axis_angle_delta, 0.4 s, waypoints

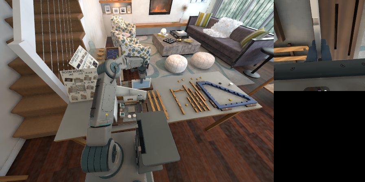R -212 -587 120, 0 0 -100, 4 -100 0, 8. Base. Head -97 49. Camera -86 72 741, -8 -66 -75, -99 12 0

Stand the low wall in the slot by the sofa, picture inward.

position: -0.1 1.6 9.9; rotation: -0.09 0.01 -1.00 5.5; gripper: 0.0
base: 0.0 0.0 0.0
head: 0.1 0.0
